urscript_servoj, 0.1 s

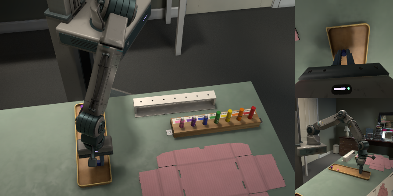R joints 54 63 -25 80 33 45 -31, 275 -562 20, 0 0 -100, -86 -50 0, 15. Torso joints 556. Base. Camera 659 -1085 1091, -24 61 -76, 93 37 0
servoj([0.9347, 1.0937, -0.4446, 1.4005, 0.5806, 0.7797, -0.5425])
rq_move(221)
set_torso([0.556])
set_base([0.000, 0.000, 0.0000])

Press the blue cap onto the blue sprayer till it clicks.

servoj([0.9277, 1.0653, -0.4524, 1.4154, 0.5722, 0.7935, -0.5388])
rq_move(255)
set_base([0.000, 0.000, 0.0003])
